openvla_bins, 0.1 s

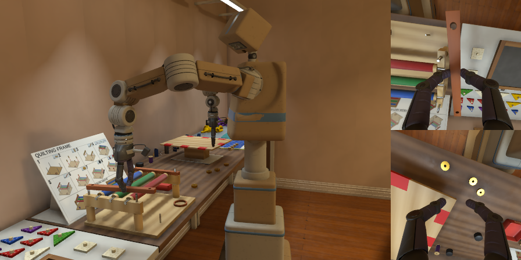R 103 74 1802, 3 98 18, -12 18 -98, 39, tips 0 -28 146, 0 28 147. L -226 186 1040, 1 98 19, -23 18 -96, 13, tips 0 14 145, 0 -15 146. Base. Camera 548, -3 -98 -18

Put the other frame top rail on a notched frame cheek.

128 128 128 128 128 128 80 128 128 128 128 128 128 128 128 128 128 128 128 0 128 128 128 128 128 128 125 126 119
